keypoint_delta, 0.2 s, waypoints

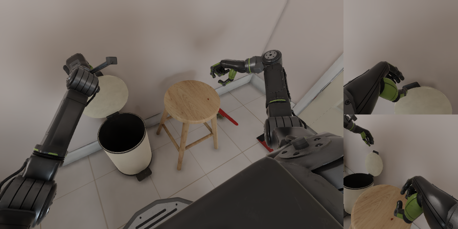R 194 500 573, -50 86 -8, -69 -34 63, 9, tips 17 29 106, 18 63 107, 6 43 73, -10 40 66, -21 39 59. L -317 410 526, -12 82 56, 60 51 -62, 22, tips 15 -28 125, 21 -65 126, 4 -65 125, -13 -66 121, -27 -68 110. Camera 1083, 0 79 61, 100 0 0

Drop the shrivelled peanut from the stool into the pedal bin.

R470538509565521507548527503t500500500i500502501m500500501r500500500l500500500 L500500499497497504503501498t500500500i500500500m500500500r500500500l500500500
